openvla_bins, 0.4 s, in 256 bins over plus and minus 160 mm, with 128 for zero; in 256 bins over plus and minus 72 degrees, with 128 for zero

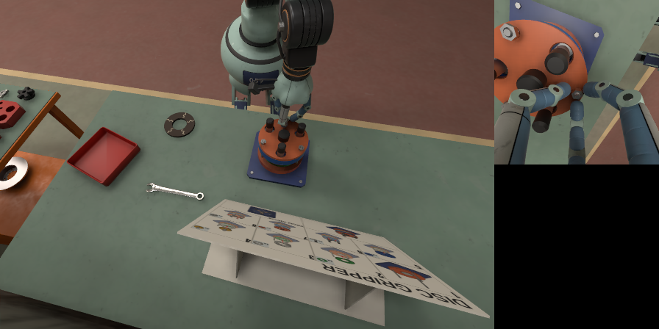R 107 -126 623, 2 48 88, 40 -81 43, 19, tips 0 -17 147, 15 9 146, -15 9 147. Base. Camera 614, -2 -48 -88

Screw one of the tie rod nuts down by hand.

128 129 129 127 113 101 18 128 132 129 125 126 128 132 126 128 128 128 128
